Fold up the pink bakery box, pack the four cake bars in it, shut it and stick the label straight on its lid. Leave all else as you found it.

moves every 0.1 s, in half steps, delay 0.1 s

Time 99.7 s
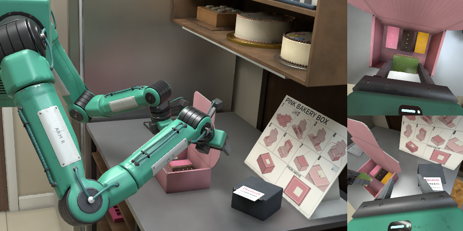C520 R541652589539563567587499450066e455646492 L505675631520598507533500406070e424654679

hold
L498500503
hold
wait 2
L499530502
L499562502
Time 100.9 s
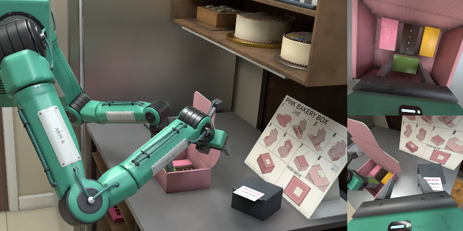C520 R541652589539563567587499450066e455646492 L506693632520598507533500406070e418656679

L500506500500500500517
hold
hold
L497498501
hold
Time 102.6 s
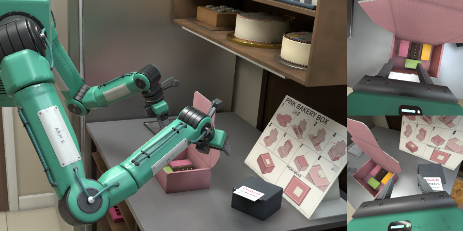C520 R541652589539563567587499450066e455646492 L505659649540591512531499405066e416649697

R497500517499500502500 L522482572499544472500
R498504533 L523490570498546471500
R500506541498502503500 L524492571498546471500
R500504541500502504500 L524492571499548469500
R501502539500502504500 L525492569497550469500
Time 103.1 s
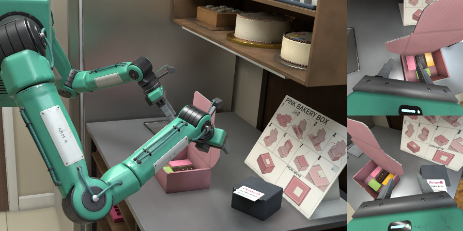C520 R541653594538565566586500450066e457647497 L511655666561579494495496400066e402641717

R499504534 L521492565497544473500
R497502521 L513492542498526483500
L504496514499510493500
R499498497500500500500
hold
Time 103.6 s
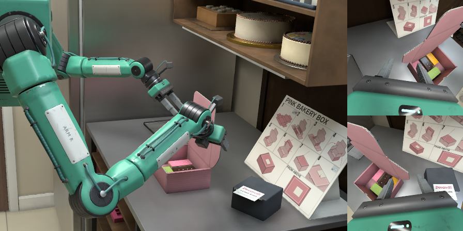C520 R541654602538566565586502449066e459648503 L515654680570566472465498407066e392628731

R499498497
L498498499
hold
L499496497
hold
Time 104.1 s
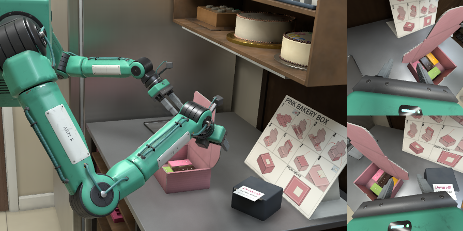C520 R541654602537566565586502449066e459648503 L515654680570566472465498407066e391628731

L497498496
hold
hold
R504512509 L511510492501500498500
R509526521501500498500 L526524487
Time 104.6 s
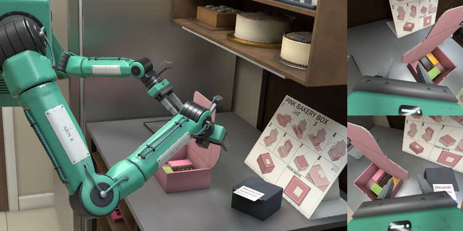C520 R542654602538566565586502449066e459648503 L516654680570566472465499407066e392628731

R512532527 L532532484501500498500
R511530525501502498500 L529530484501500498500
R496522528 L517520473
R477512528501502498494 L502510464501498498494
R464504514500508500500 L482504467501492498500
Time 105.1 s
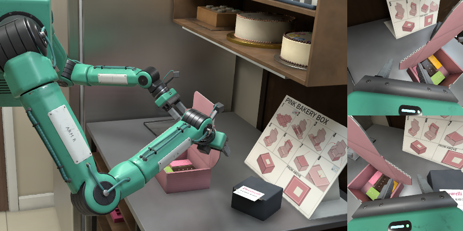C520 R543662610539565565586501448066e459650509 L523661674571565473465499407066e397634725

R458500497498514499488 L466500474500486500488
R458498493498524499500 L463496477500476500500
R457498499500530500486 L467496473500470500486
R460498505503534499500 L473498471500466500500
R463498509501536498485 L478496469501462498490
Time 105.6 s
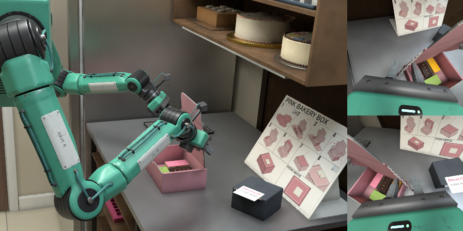C520 R533662610551565556574500433035e449656512 L515662668575565487483500401035e392643717

R469498515500538500500 L485496466501460498485
R474498518500540500489 L491496467500462500484
R482498515500540500500 L496498475500462500500
R490498510500538500492 L499498486500462500492
R494498506500532500500 L500498491500466500500
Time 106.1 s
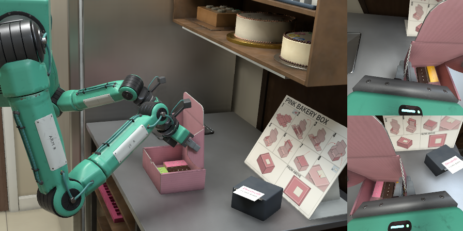C520 R527662613567565536547500412003e434663528 L512662661575565513517500402003e392656696

R494500503501526498500 L499498493499474497500e514518455
R489506499505514487500 L491504492503486486500
R482512495509504475500 L483512493507496474500
R477518492509500471500 L477516492510500469500
R477522492509500471500 L478520490509500471500
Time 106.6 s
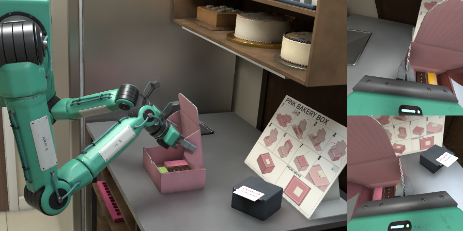C520 R525663613580554528533500405002e424665534 L510663660580554528533500406002e389661685

R482524492508500473500 L482522492508500473500
R483526493508500473500 L483526493510500474500e450502488
R485530494509500475500 L485528494510500474500e456500485
R487530495509500475500 L487530495509500475500
R490530494508500477500 L490530494508500477500
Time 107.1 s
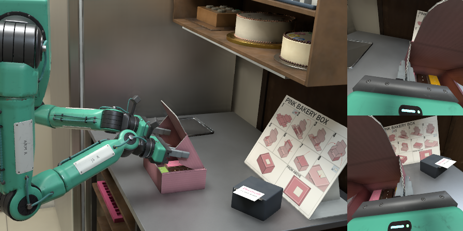C520 R520668612592524532533500405002e406666529 L506668658592524532533500406003e373661682

R491530495506500481500 L491530495506500481500
R494524499503500490500 L496524495503500490500
R495516502
L501512498
hold
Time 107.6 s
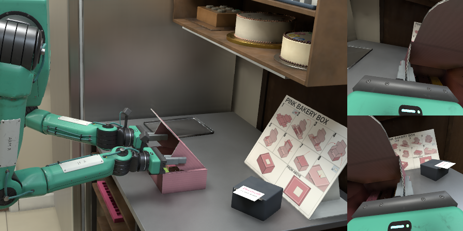C520 R518671611594508532532500405002e391664539 L504671658594507533533500406002e367662677

L501512498499502506512
R500510500
R504506497
L494502499497500505500
L484506496499500506500
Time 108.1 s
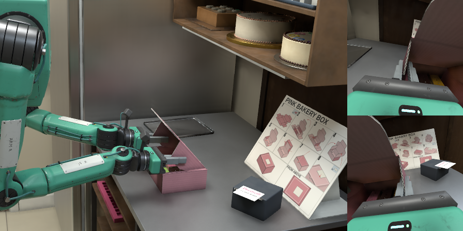C520 R519671611594509533533499406002e392664538 L504673658594510532532500405014e368662677

L479508493499500506500
L479508493498500508500
L487506495
hold
hold
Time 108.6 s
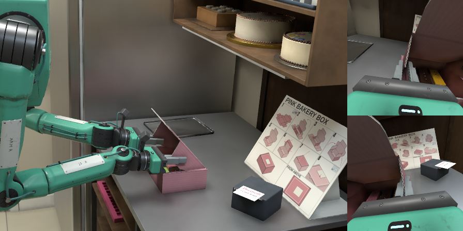C520 R519671611594509533533499406002e392664538 L500675656593515532532500405014e364661677

L498498499500500500486
hold
hold
hold
hold
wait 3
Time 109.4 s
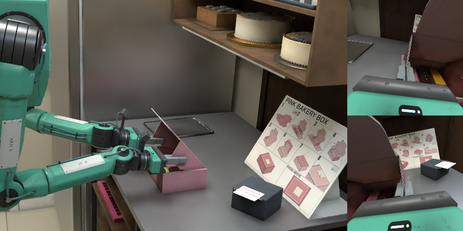C520 R519671611594509533533500406002e392664538 L500675656593515532533501405002e364661677

R498498499500500500500
hold
hold
L499498497
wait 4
R498498499500500500518
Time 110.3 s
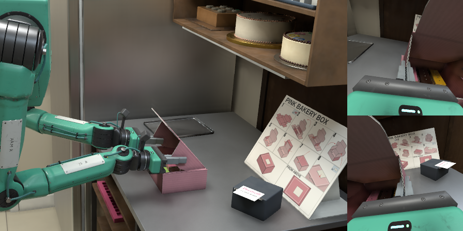C520 R519671611594510533533499406002e392664538 L500675656593516532533500405002e364661677

hold
hold
hold
R494498494
R457494478502500501500
R418488459501500503540
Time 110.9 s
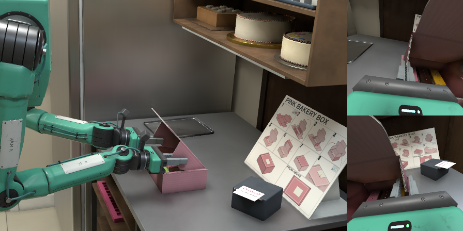C520 R518671610594510533533499406020e389664536 L500675656593516532532500405002e364661677

R422476454493492505540e464492404
R453468462484482507540e546500352
R475468467478474511521e601496332
R489466466471468516500e641476329
R495458468465462517500e675454334
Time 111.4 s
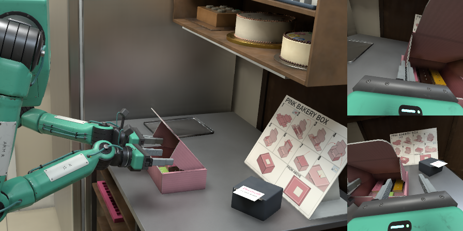C520 R503665601589519541543493410075e393662509 L500675656593516532532500405002e364661677

R499454472461456520500
R500450475456452521500
R504446484453450522500
R507444499454452525500
R509442521457452524500
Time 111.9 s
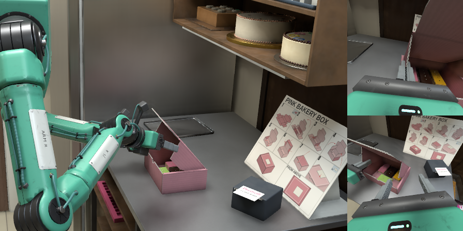C520 R503653595562551559577476440075e441643475 L500675656593516532532500405002e364661677

R510440540455450523500
R512442552454450525500
R512444560454450525500
R508454571455450523500
R504466592458452522500
